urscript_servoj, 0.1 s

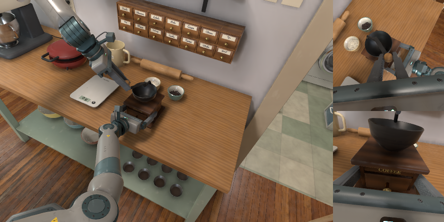R joints 66 -3 -104 73 -14 -37 -84, 705 299 919, 68 66 -31, 70 -72 0, 124. L joints -50 131 38 124 -115 44 75, 636 287 1092, 54 -9 -84, -15 -99 1, 26. Torso joints 782. Camera 536 -337 1606, 29 62 -72, 94 -34 8
servoj([1.1496, -0.0552, -1.8159, 1.2805, -0.2517, -0.6410, -1.4641]) # right
rq_move(8) # right
servoj([-0.8731, 2.2875, 0.6633, 2.1570, -2.0143, 0.7754, 1.3007]) # left
rq_move(204) # left
set_torso([0.782])

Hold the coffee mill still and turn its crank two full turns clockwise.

servoj([1.1495, -0.0574, -1.8168, 1.2749, -0.2490, -0.6381, -1.4639]) # right
rq_move(28) # right
servoj([-0.8138, 2.1857, 0.5828, 2.1027, -1.9391, 0.7309, 1.1076]) # left
rq_move(210) # left
